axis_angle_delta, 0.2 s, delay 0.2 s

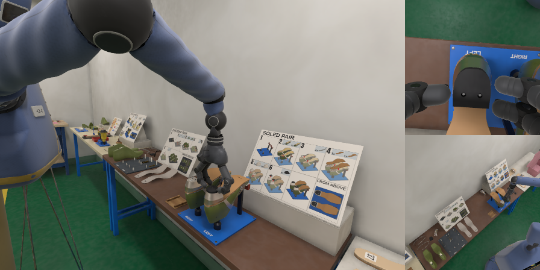R 769 -366 190, 1 0 -100, -35 94 0, 49, tips 0 -37 159, 15 34 161, -15 34 160. Base. Camera 464 -1004 537, 36 91 -19, 93 -37 3

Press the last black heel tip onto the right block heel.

position: -0.1 0.0 4.1; rotation: -0.06 -1.00 0.00 1.9; index: 0.0 0.0 0.0; middle: 0.0 0.0 0.0
base: 0.0 0.0 0.0
